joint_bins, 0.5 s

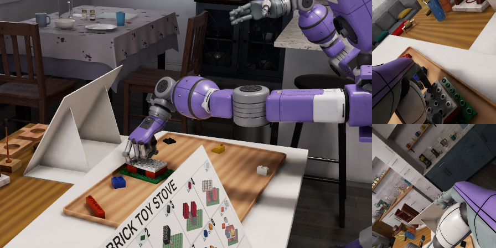R joints 77 71 3 116 -83 62 -91, 493 -249 418, 28 94 -20, 94 -31 -12, 96, tips 15 -12 123, 21 106 124, 4 106 125, -13 107 122. L joints 117 10 -90 43 51 -90 98, 706 174 35, -1 -1 -100, -44 -90 1, 34, tips 16 -14 108, 15 -81 109, 6 -45 63, -10 -43 56. Torso joints 323. Base. Camera 190 1570 680, 25 -91 -33, -96 -28 3

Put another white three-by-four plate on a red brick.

126 128 129 128 128 128 128 255 128 128 128 128 128 128 128 128 128 128 128 128 131 131 115 138 131 128 137 50 128 128 128 128 128 128 128 128 128 128 128 128 129 128 128 128
